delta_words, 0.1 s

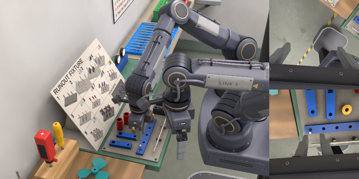R -16 884 915, 0 100 0, 30 0 95, 26. L 82 666 665, 0 100 0, -15 0 99, 110. Base. Camera 1775, -2 59 80, 100 4 0

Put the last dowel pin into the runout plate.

R left 1 down 11 near 12 tipaway 0 open 1 L right 0 B500500500
